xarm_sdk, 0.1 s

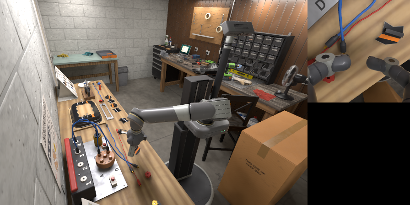R 100 -553 123, -17 -2 -99, -82 55 13, 23, tips 0 -24 158, 30 121 160, 0 22 160, -30 122 159. Base. Camera 789 -748 867, -79 36 -49, 38 92 5
arm.set_servo_cartesian([100.3, -552.8, 123.3, 172.5, -6.4, -122.9])
arm.set_gripper_position(128)
arm.move_thumb(0.0, -24.2, 157.6)
arm.move_index(30.3, 121.0, 160.4)
arm.move_middle(0.0, 22.1, 160.2)
arm.move_ring(-30.3, 122.4, 159.1)
base.move(0.0, 0.0, 0.0)

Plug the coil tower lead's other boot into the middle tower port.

arm.set_servo_cartesian([122.0, -545.6, 94.2, 171.4, 1.0, -127.8])
arm.set_gripper_position(129)
arm.move_thumb(0.0, -24.6, 158.3)
arm.move_index(30.3, 124.3, 157.0)
arm.move_middle(0.0, 21.7, 160.0)
arm.move_ring(-30.3, 125.1, 156.5)
base.move(-0.1, 0.0, 0.0)
